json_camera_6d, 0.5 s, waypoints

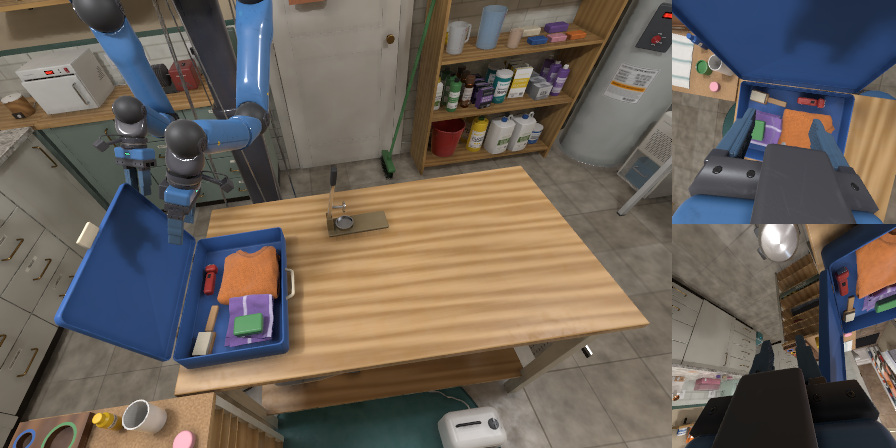R -579 -99 910, -7 95 30, 97 13 -22, 33. L -364 9 730, -29 80 52, -9 -56 82, 77. Base. Camera 837, -8 -65 -75
{"right": {"position": [-0.579, -0.099, 0.910], "rotation": [0.247, -0.273, 0.930, 0.967, 0.134, -0.217], "gripper": 0.033}, "left": {"position": [-0.364, 0.009, 0.730], "rotation": [-0.952, -0.198, -0.235, -0.086, -0.562, 0.823], "gripper": 0.077}, "base": [0.000, 0.000, 0.000]}

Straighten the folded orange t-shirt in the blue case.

{"right": {"position": [-0.513, -0.099, 0.925], "rotation": [0.224, -0.317, 0.922, 0.974, 0.107, -0.200], "gripper": 0.030}, "left": {"position": [-0.312, 0.011, 0.779], "rotation": [-0.936, -0.350, 0.033, 0.231, -0.541, 0.809], "gripper": 0.062}, "base": [0.000, 0.000, 0.000]}
